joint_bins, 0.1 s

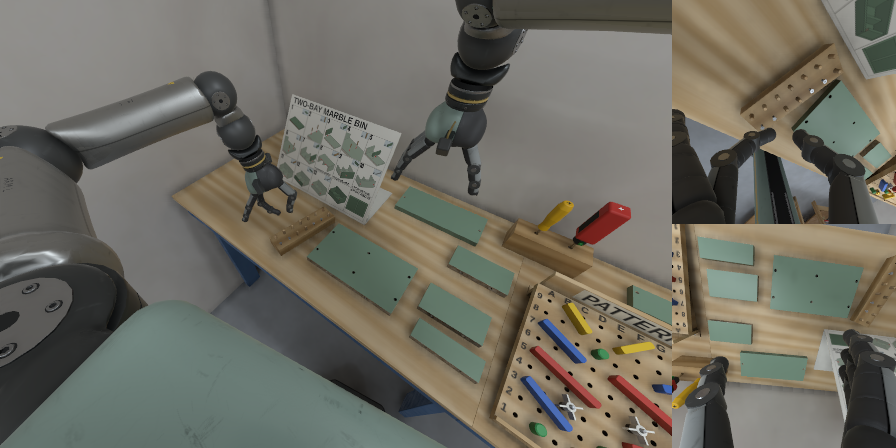R joints 130 -2 -120 75 -71 47 74, 560 23 315, 0 0 -100, 0 100 0, 126, tips 0 -75 145, 23 74 147, 0 74 147, -23 74 147. L joints 82 73 -79 105 -83 11 -122, 481 371 135, 5 -27 -96, 42 -87 27, 18, tips 0 19 145, 23 -103 129, 0 -17 146, -23 -103 129. Torso joints 715. Base. Camera 124 36 637, 57 27 -77, 43 -90 0

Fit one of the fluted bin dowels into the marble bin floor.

130 127 127 127 128 130 128 255 128 128 128 128 128 128 128 128 128 128 128 128 143 119 109 125 129 124 135 38 128 128 128 128 128 128 128 128 128 128 128 128 126 128 128 128
